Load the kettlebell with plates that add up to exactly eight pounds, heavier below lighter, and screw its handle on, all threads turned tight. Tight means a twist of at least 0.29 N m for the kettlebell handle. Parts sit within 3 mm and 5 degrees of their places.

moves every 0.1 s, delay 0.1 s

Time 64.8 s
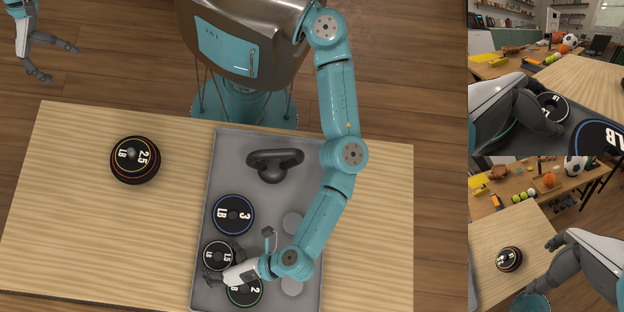C570 R407757398564574481427552456085t515497624i521596626m504597626e384752475 L499821296451571551572500570076t515499625i521408626m504407625e574782351

Lt502465497i499523500
Lt502464496i499524499m500513499
hold
Lt503464496
hold
L500500500
L500495500
L500485500
L496473504500499500500
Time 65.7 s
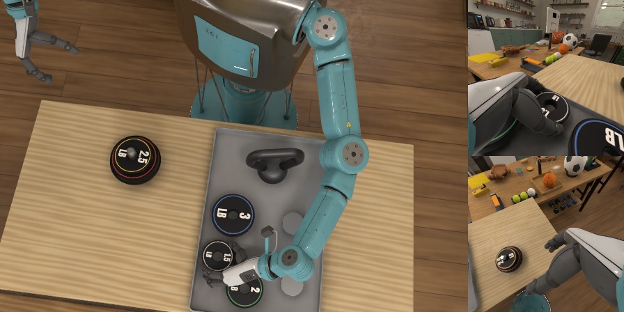C570 R407757398564574481427552456085t515497624i521596626m504597626e384753475 L499821296451571551572500570074t514497625i520408626m503408625e574782351

L489464511500497500500e519485499
L480466521500494500500e524485501
L472475532500492500500e524489503
L466483539500491500500e517491502
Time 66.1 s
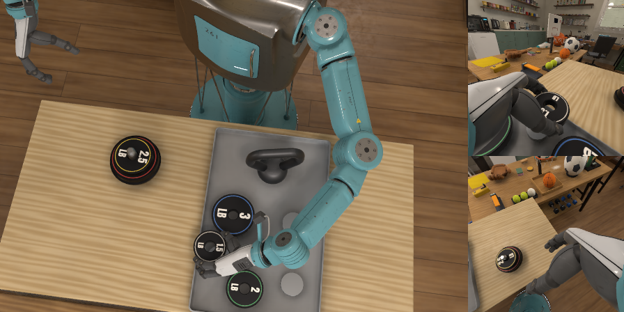C570 R407757398564574481427552456085t515497624i521596626m504597626e384752475 L494809301449571548568499573074t513497625i520408626m503408625e581777351

L464485541500491501500e510489500
L464484541500490501500
L465485542501490501500t506464496
L464485542501491501500
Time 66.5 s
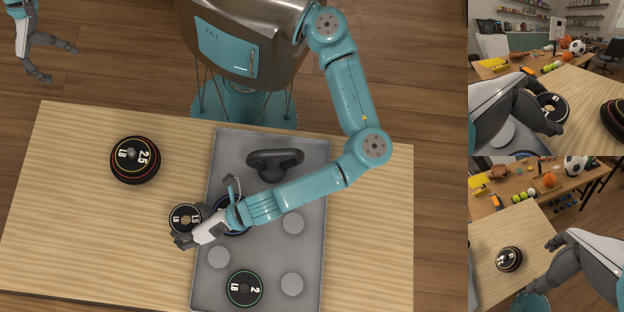C570 R407757398564574481427552456085t515497624i521596626m504597626e384753475 L477803319442572539556500583074t513497625i520408626m503408625e586772351

L464486541501491501500
L465486538501490500500
L468487535501491500500
L474488529500493501500
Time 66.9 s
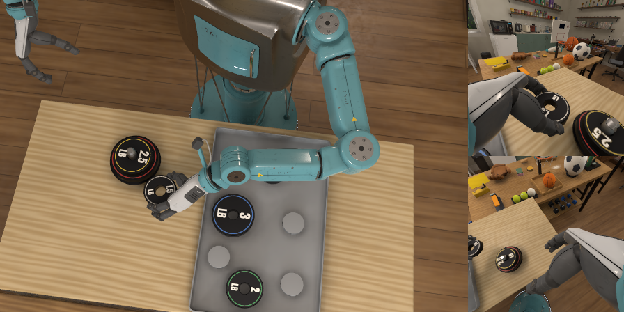C570 R407757398564574481427552456085t515497624i521596626m504597626e384752475 L462798335437571532544499590074t515497625i520408626m503408625e578771349

L482491522500494501500
L489494513
hold
L499498501
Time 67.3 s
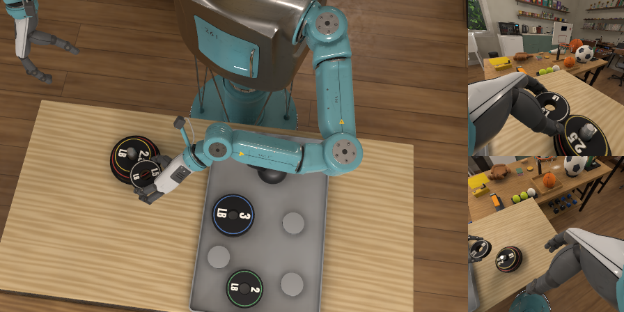C570 R407757398564574481427552456085t515497624i521596626m504597626e384752475 L455795343435571527538500592074t515497625i520408626m503408625e569773348

L501498500
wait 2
Lt503464496
L501499500500499500500
L500499501e500497499
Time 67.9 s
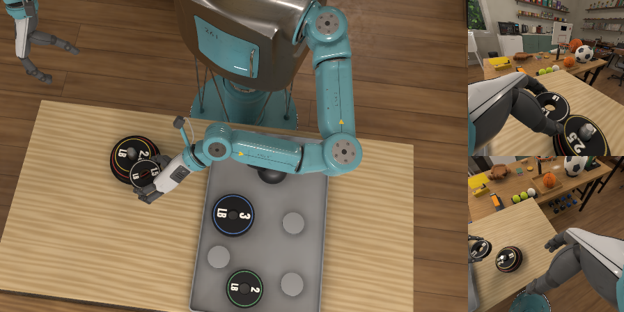C570 R407757398564574481427552456085t515497624i521596626m504597626e384753475 L455795343435571527538500592074t515497625i520408626m503408625e568773348

Le500497499
hold
hold
hold
L496497509
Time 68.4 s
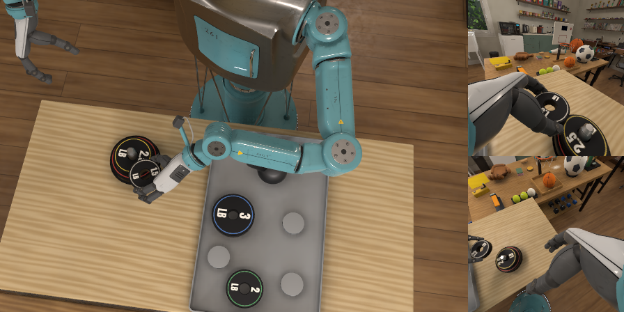C570 R407757398564574481427552456085t515497624i521596626m504597626e384753475 L455796343435571527538500593074t514497625i520408626m503408625e568772348

L490497518
L483496529
L480496534500500501500
L481498534e474503503
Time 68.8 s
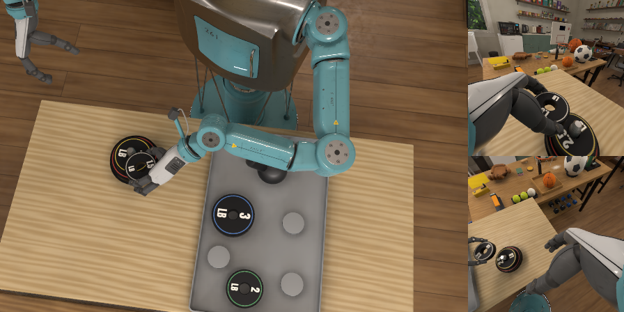C570 R407757398564574481427552456085t515497624i521596626m504597626e384753475 L451795349435571527537500593074t514497625i520408626m503408625e563774348

L485501528e478502503
L490504518e486504503
L495510510e493508503
L498513503e499508502
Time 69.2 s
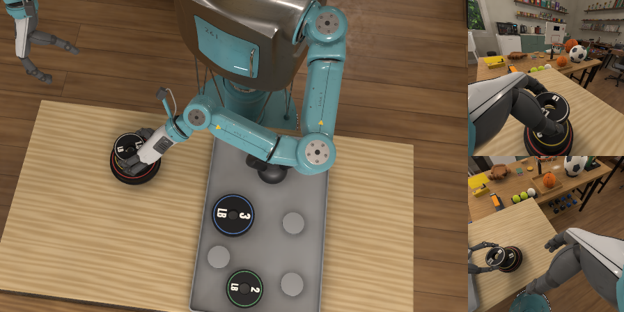C570 R407757398564574481427552456085t515497624i521596626m504597626e384752475 L444796361434570527538500593074t514497625i520408626m503408625e553775349

L500514501e502508502
L501513500e503509502
L501514500e503509502
L501515500e502509502
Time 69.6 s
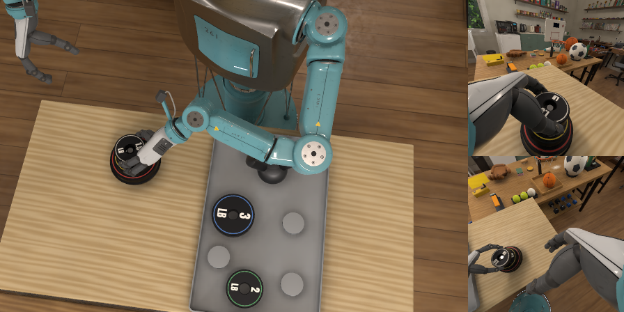C570 R407757398564574481427552456085t515497624i521596626m504597626e384752475 L443802362434570527538500593074t514497625i520408626m503408625e553779350

L500515500t503473499i500518500m501509500e502507502
L500509501t501491500i500506500m500503500
L501503501t500501500i500499500m499500500
Li500499500m499499500
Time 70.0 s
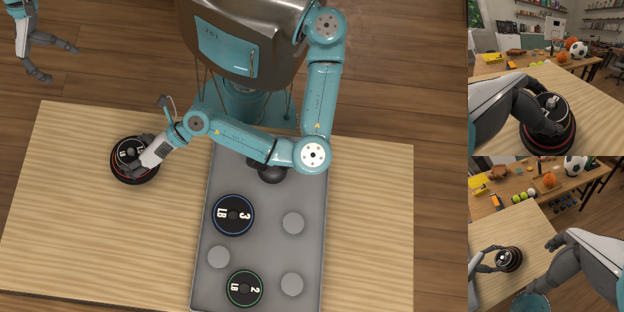C570 R407757398564574481427552456085t515497624i521596626m504597626e384752475 L443807362433570526537501593075t513498625i521408626m504408625e554782351

Lt501501500i500498500m499498500
Lt501501500i500498500m499497500
Lt501505500i500494500m499493500
Lt501507500i500493500m499490500
L500503500501500500500i500496500m499490500
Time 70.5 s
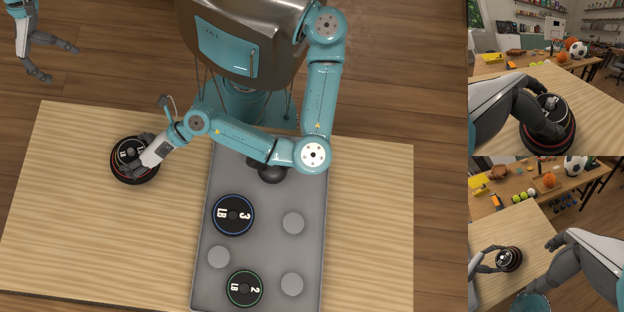C570 R407757398564574481427552456085t515497624i521596626m504597626e384752475 L443807362433570526538501593082t514502624i520403626m504405625e554782351

Lm499492500
Li501501500m500499500
Lm500503500
hold
hold
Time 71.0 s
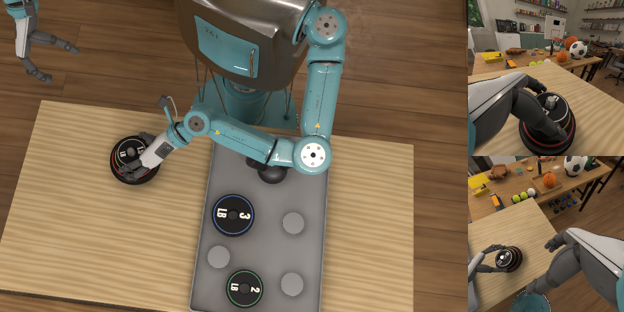C570 R407757398564574481427552456085t515497624i521596626m504597626e384752475 L443808362433569527538500593095t515507624i521399626m504395625e554783351

Lm500503501
hold
L502494499502499498500
L506485497505498496500m501503500
L514475495508497494500
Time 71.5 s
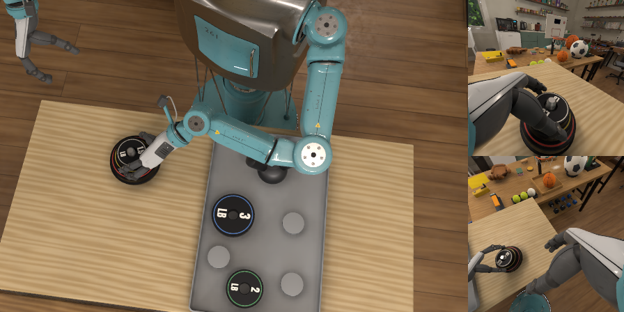C570 R407757398564574481427552456085t515497624i521596626m504597626e384752475 L444806362434570528537498593093t515507624i521399625m504399626e554782351

L524469492511496491500m500500499
L536471491512496490500m500499500e522471491
L548478491513496490500e535475493
L556485491513495490500m500499500e543481497
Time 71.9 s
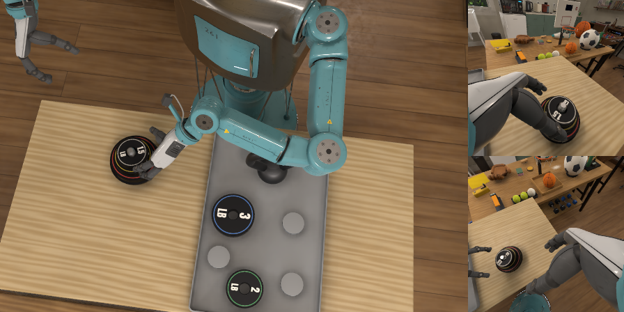C570 R407757398564574481427552456085t515497624i521596626m504597626e384753475 L456795359441573535530479593093t515507624i521399625m504399625e559772348

L558487492512495490500
L558487492512496490500
L558488491512496490500
L558489491513496490500
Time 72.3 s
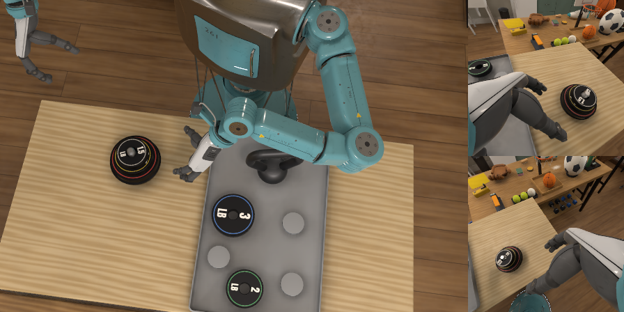C570 R407757398564574481427552456085t515497624i521596626m504597626e384753475 L480789356448573544519459589093t515507624i521399625m504399625e578766348

L558491491513496490500
L559494490512496489500t500501500i500499500
L559497489512495489500
L559499489513495490500m500499500e538491520
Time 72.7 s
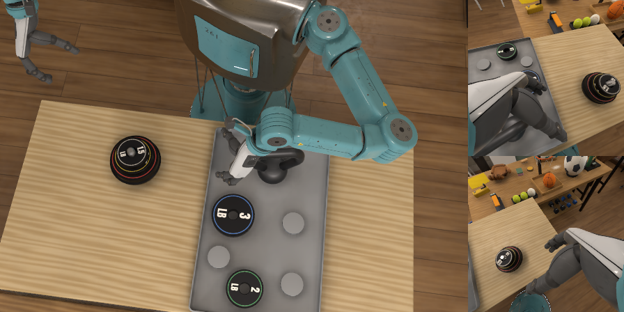C570 R407757398564574481427552456085t515497624i521596626m504597626e384753475 L505786353455571554506442582094t515508624i521398625m504399625e596762353

L559500490513496490500
L557500490512496490500
L552501491511496491500
L543501492509497492500
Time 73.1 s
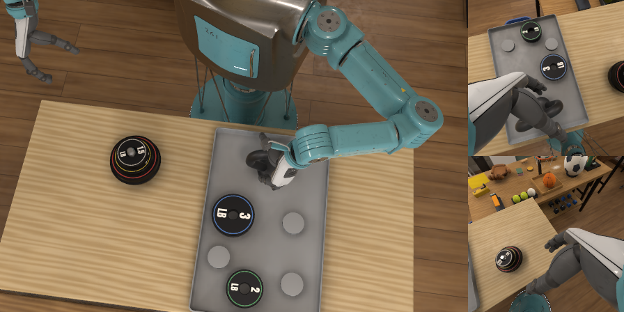C570 R407757398564574481427552456085t515497624i521596626m504597626e384753475 L529786350460566563493429570095t515508624i521398625m504398625e610759362

L532501494507498494500
L519500496504499496500
L508500498
hold
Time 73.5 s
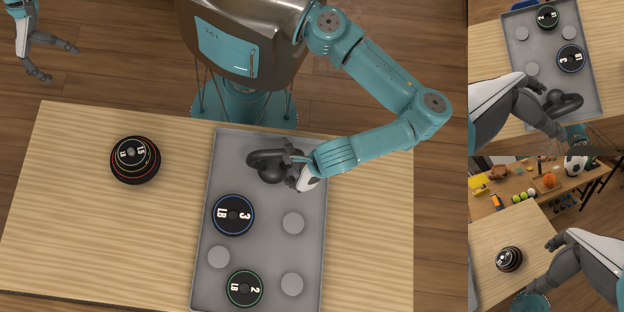C570 R407757398564574481427552456085t515497624i521596626m504597626e384753475 L541786348462563568486424563095t515508624i521398625m504398625e616758367

hold
Lt501500500i500499500
Lt518492502i500492497m500496500
Lt547463496i502480491m500487498
Lt558434478i504466478m500468491
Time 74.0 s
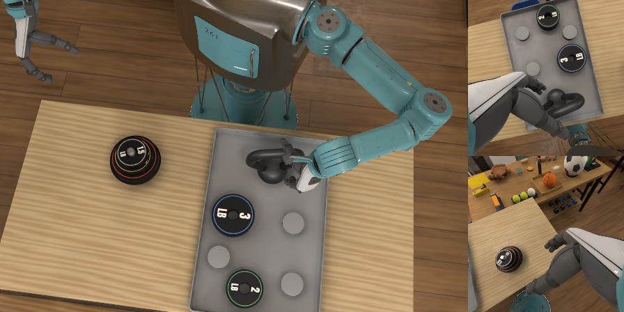C570 R407757398564574481427552456085t515497624i521596626m504597626e384753475 L541786348463563568486424563094t526504626i522394624m504395625e616758367

Lt536415459i505468476m500458481
Lt496421454i503481483m500469484
Lt478450469m500483487
Lt484481490i501494494m500495495
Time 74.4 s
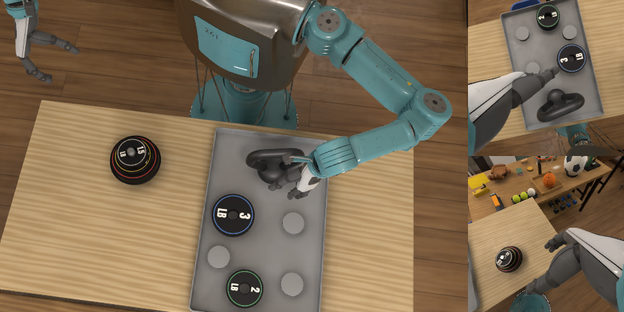C570 R407757398564574481427552456085t515497624i521596626m504597626e384753475 L541786348463563568486424563036t572409581i526362604m504352608e616758367

Lt493496499i500503501m500502501
Lt501501501i499526510m500520512
Lt503503502i497548508m500545514
Lt502504503i498548498m501555503
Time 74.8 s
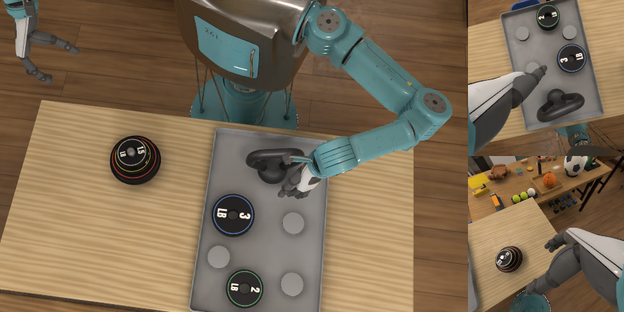C570 R407757398564574481427552456085t515497624i521596626m504597626e384753475 L541786348463563568486424563014t560400577i525378613m504363614e616758367

Lt503503502i499530490m501543493
Lt503502500
Lt502502501m500507497
hold
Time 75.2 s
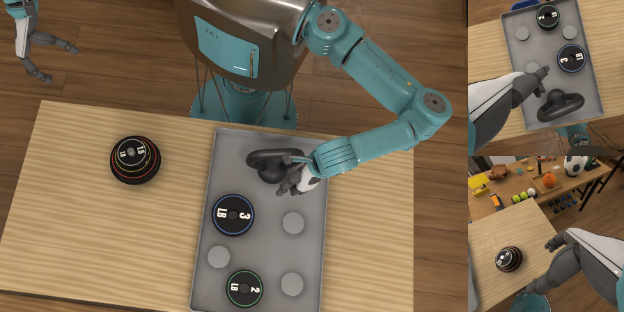C570 R407757398564574481427552456085t515497624i521596626m504597626e384753475 L541786348463563568486424563000t564403579i523419605m505415611e616758367

L500501501
L498508508
L495515515500501500500
L493519519
L491520520
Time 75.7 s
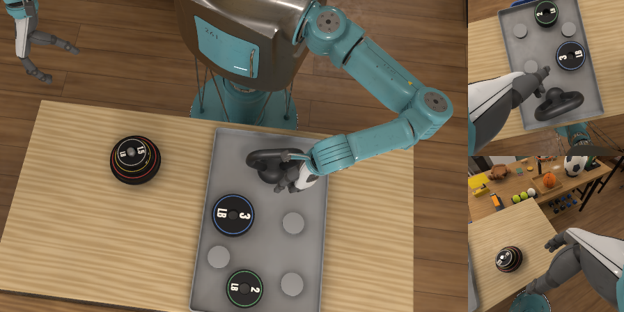C570 R407757398564574481427552456085t515497624i521596626m504597626e384753475 L540789351463563568486424563000t564404580i523419605m505416611e617759368

L491520520
L490518520
L490518519
L490517519
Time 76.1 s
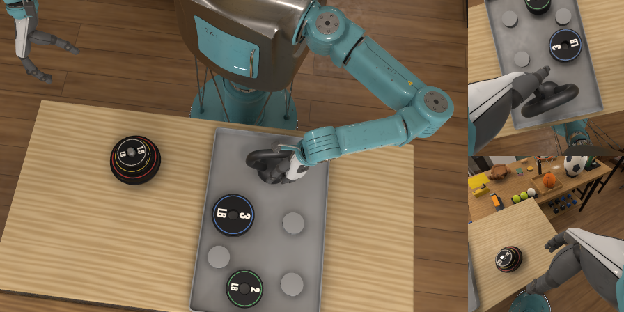C570 R407757398564574481427552456085t515497624i521596626m504597626e384753475 L536797359463563568486424563000t564404580i523419605m505416611e618760369

L491516517
L492513514
L496508509
L499503504
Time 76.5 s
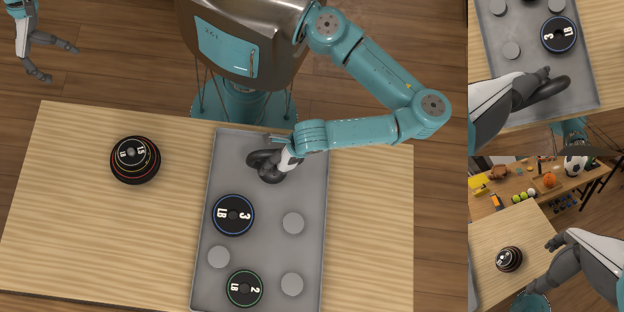C570 R407757398564574481427552456085t515497624i521596626m504597626e384753475 L532804366463563568486424563000t564404580i523419605m505416611e617762368

hold
Li499508497m500509496
Li499513493m500515492
Li499513493m500514492
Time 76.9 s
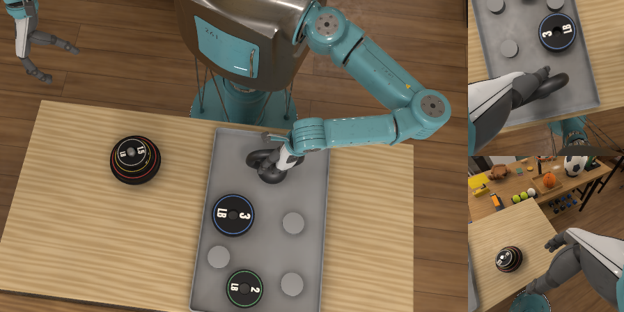C570 R407757398564574481427552456085t515497624i521596626m504597626e384753475 L532804367463563568486424563000t564405580i523424603m505421609e617762368

Li500511492m500512491
Li500510491m500511490
Li500508490m500509489
Li500507490m500508489
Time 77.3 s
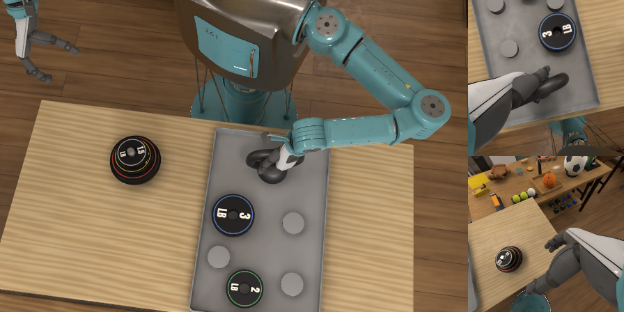C570 R407757398564574481427552456085t515497624i521596626m504597626e384753475 L532804367463563568486424563000t564405580i522439591m505438596e617762368

Li500506490m500506489
Li500506490m500507488
Li500500501m500507488
L500499499m500506488
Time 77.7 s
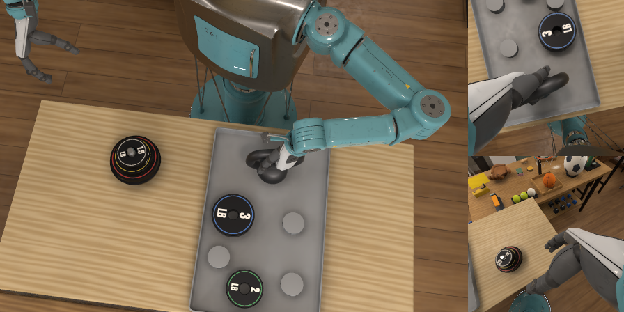C570 R407757398564574481427552456085t515497624i521596626m504597626e384753475 L532805368463563568486424563000t564405580i522445583m505445583e617762368

Li500500499m500500501
Li500501499m500500499
Li500501498
Li500501498m500500498
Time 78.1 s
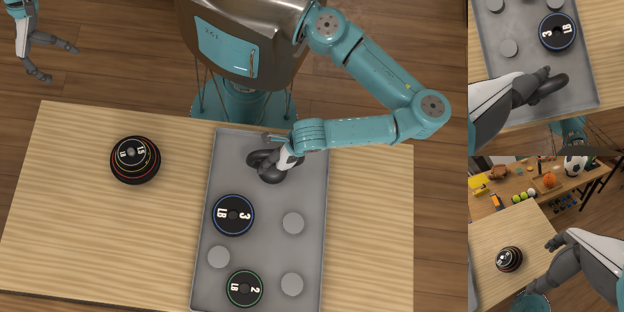C570 R407757398564574481427552456085t515497624i521596626m504597626e384753475 L532805367463563568486424563000t564405580i522445584m505449578e617762368

Li500502497m500501498
hold
Lm500501497
hold
Li500501497
Lm500501497
hold
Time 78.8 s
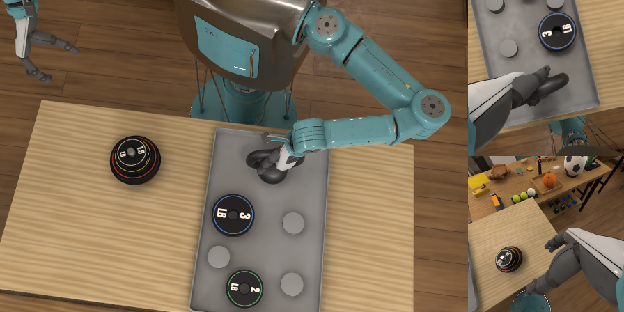C570 R407757398564574481427552456085t515497624i521596626m504597626e384753475 L532805367463563568486424563000t564405580i522446583m505449578e617762368

L500498500
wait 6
L500498500
hold
hold
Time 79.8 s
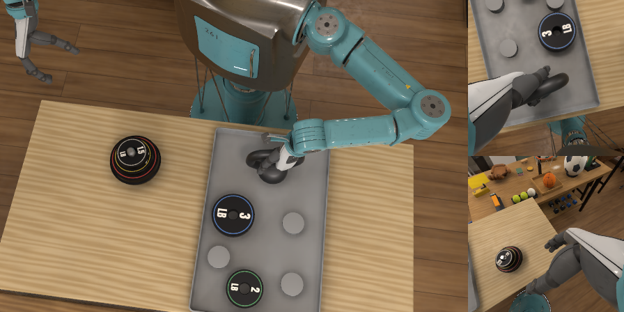C570 R407757398564574481427552456085t515497624i521596626m504597626e384753475 L531804367463563569486423563000t564405580i522445583m505450577e617762368

hold
hold
L500497499
hold
hold
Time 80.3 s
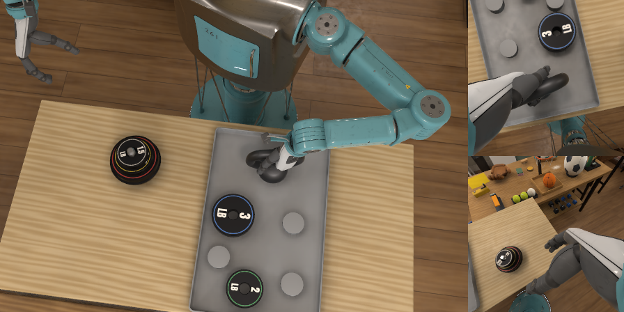C570 R407757398564574481427552456085t515497624i521596626m504597626e384753475 L531804367463563569486423563000t564405580i522445583m505450577e617762368

Lm500501497
hold
hold
L501488500
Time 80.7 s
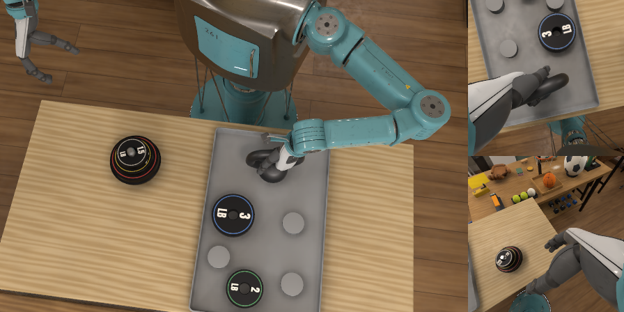C570 R407757398564574481427552456085t515497624i521596626m504597626e384753475 L531804367463563569486423563000t564405580i522446583m505450577e617762368

L499478500
L491470500499498500500
L480466500499496500500e479494482
L466472501499493499500e468495474
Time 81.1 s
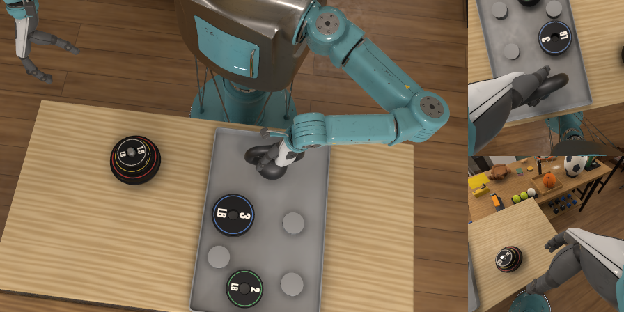C570 R407757398564574481427552456085t515497624i521596626m504597626e384753475 L529795367461562568485423562000t564404580i522446583m505450577e615761366

L455482502498490499500e457497470
L449488503498488499500e452497471
L448488502498488500500
L449488502498488500500
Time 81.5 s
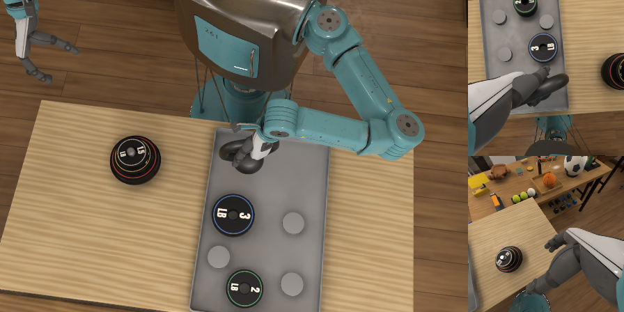C570 R407757398564574481427552456085t515497624i521596626m504597626e384752475 L510788368453564561476424560000t564404580i522446583m505450577e599759355

L450488503499488499500
L449488503499488499500
L449488502498488500500
L449488503498488500500
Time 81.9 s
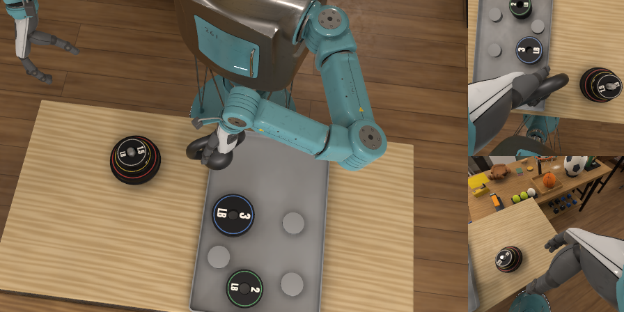C570 R407757398564574481427552456085t515497624i521596626m504597626e384752475 L488784368443564552465425556000t564404580i522446583m505450577e577757347

L450488503498488499500
L449487503498488499500
L450488502498488500500
L454488502498489500500
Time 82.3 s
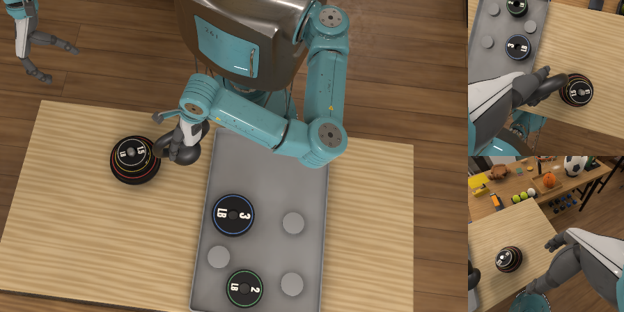C570 R407757398564574481427552456085t515497624i521596626m504597626e384752475 L466779369436565541456425550000t564404580i522446583m505450577e554752347

L460490502498491500500
L469491502498493500500e469486512
L479494501498495499500e481489509
L490496500499497499500
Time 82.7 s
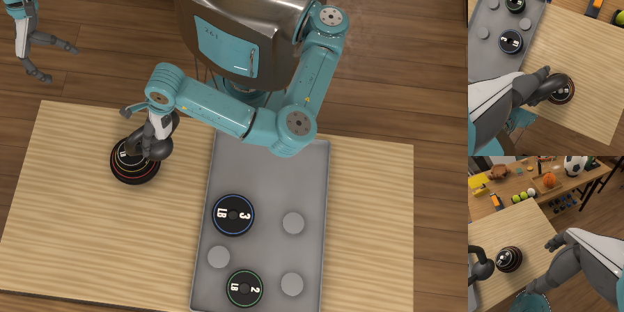C570 R407757398564574481427552456085t515497624i521596626m504597626e384752475 L450776369432566532450426545000t564404580i522446583m505450577e538747352

Li500501497
hold
hold
hold
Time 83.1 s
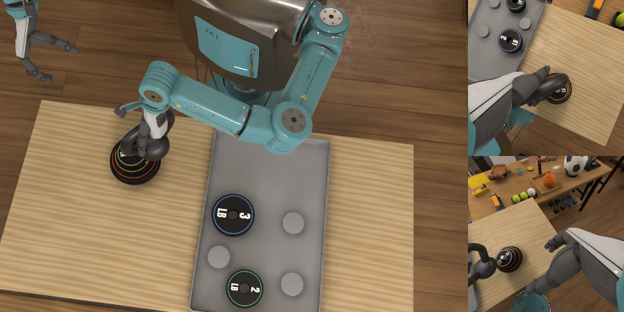C570 R407757398564574481427552456085t515497624i521596626m504597626e384752475 L448776369431566531449426544000t564404580i522446583m505450577e535746353

L501498500499500499500
hold
L501499500
hold
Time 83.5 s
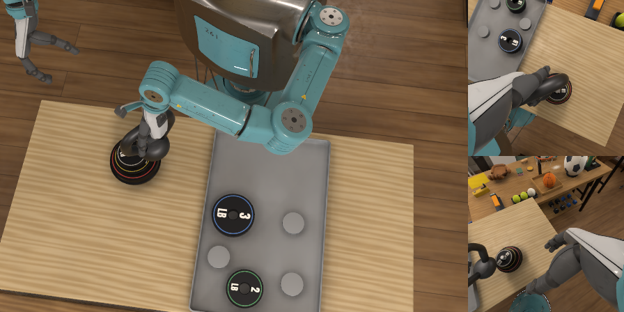C570 R407757398564574481427552456085t515497624i521596626m504597626e384752475 L448776369431566530449426545000t564404580i522446582m505450577e535746353

hold
hold
L491498499
L480499499
L470499498
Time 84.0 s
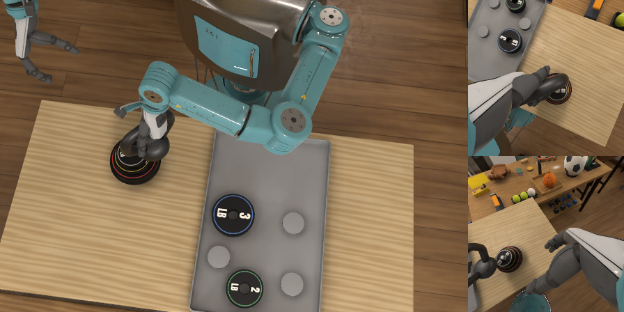C570 R407757398564574481427552456085t515497624i521596626m504597626e384752475 L447776369431566530449426545000t564404580i522446583m505450577e534746353

L468500498
L476502498
L486505499
L493507499
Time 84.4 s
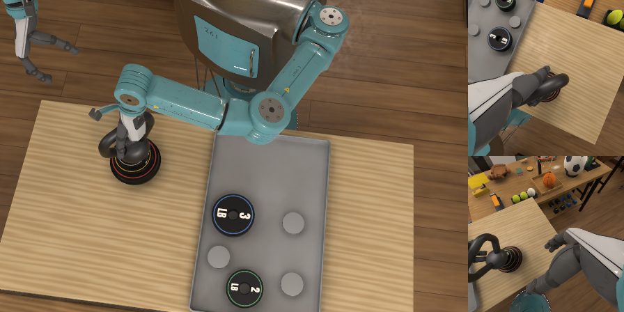C570 R407757398564574481427552456085t515497624i521596626m504597626e384752475 L434777368432566531449426545000t564404580i522446582m505450577e523746359

L497508500
L500508500
L502508500
L502505500m500501497
